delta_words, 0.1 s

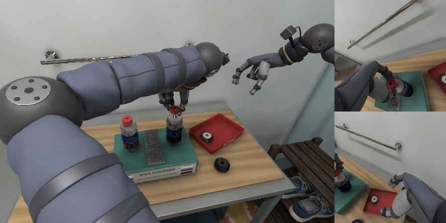R 267 294 546, -40 90 -17, -39 0 92, 65, tips 15 7 124, 24 86 125, 7 86 125, -10 40 66, -21 39 59. L 26 336 465, 0 100 0, 65 0 -76, 24, tips 15 -26 124, 23 -65 125, 6 -66 125, -10 -43 56, -22 -42 51. Base. Camera 576, 0 60 80, 100 0 0

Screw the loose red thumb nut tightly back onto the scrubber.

R right 0 open 1t500499500i500500500m500500500r500501499l500501500 L down 4 away 1 close 15t502486496i499507498m500505498r500500500l500500500 B500500500
